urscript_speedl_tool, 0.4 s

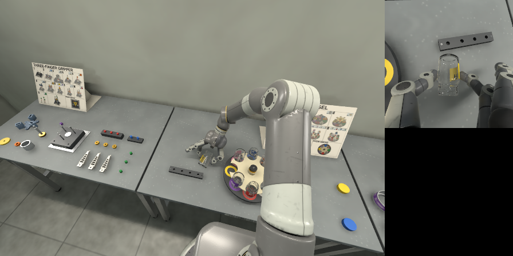R 78 803 495, -35 88 -31, -86 -17 49, 45, tips 0 -36 175, 30 109 169, 0 32 177, -30 104 173. Base. Camera 854, 0 75 66, 100 0 0

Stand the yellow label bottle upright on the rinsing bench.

speedl(in_tool([0.019, 0.004, -0.021, 0.11, -0.95, -0.07]), a=5)
rq_move(204)
set_thumb([0.000, 0.000, 0.000])
set_index([0.000, -0.016, 0.009])
set_middle([0.000, 0.000, 0.000])
set_ring([0.000, -0.002, 0.003])
set_base([0.000, 0.000, 0.000])
